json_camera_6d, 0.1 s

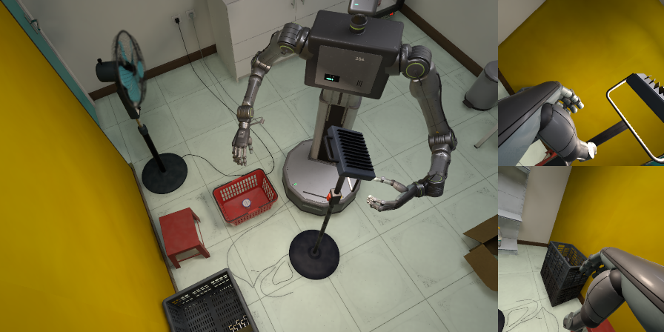R -8 -48 1862, 16 80 58, -36 59 -72, 94, tips 18 0 148, 25 111 149, 5 112 149, -15 113 145, -33 114 127. L 511 93 1368, -91 -32 26, 40 -81 42, 75, tips 18 -9 148, 25 -102 149, 4 -102 149, -15 -103 145, -33 -105 130. Camera 2496, -7 -49 -87
{"right": {"position": [-0.008, -0.048, 1.862], "rotation": [0.920, 0.090, -0.382, -0.358, 0.594, -0.720], "gripper": 0.094, "thumb": [0.018, 0.000, 0.148], "index": [0.025, 0.111, 0.149], "middle": [0.005, 0.112, 0.149], "ring": [-0.015, 0.113, 0.145], "little": [-0.033, 0.114, 0.127]}, "left": {"position": [0.511, 0.093, 1.368], "rotation": [-0.073, -0.490, -0.869, 0.403, -0.811, 0.424], "gripper": 0.075, "thumb": [0.018, -0.009, 0.148], "index": [0.025, -0.102, 0.149], "middle": [0.004, -0.102, 0.149], "ring": [-0.015, -0.103, 0.145], "little": [-0.033, -0.105, 0.130]}}

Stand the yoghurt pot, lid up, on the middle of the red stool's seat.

{"right": {"position": [-0.027, -0.044, 1.931], "rotation": [0.884, 0.261, -0.388, -0.461, 0.629, -0.627], "gripper": 0.094, "thumb": [0.018, 0.001, 0.148], "index": [0.025, 0.111, 0.149], "middle": [0.005, 0.112, 0.149], "ring": [-0.015, 0.113, 0.145], "little": [-0.033, 0.114, 0.127]}, "left": {"position": [0.511, 0.093, 1.368], "rotation": [-0.072, -0.489, -0.869, 0.403, -0.811, 0.423], "gripper": 0.076, "thumb": [0.018, -0.009, 0.148], "index": [0.025, -0.102, 0.149], "middle": [0.004, -0.102, 0.149], "ring": [-0.015, -0.103, 0.145], "little": [-0.033, -0.105, 0.130]}}
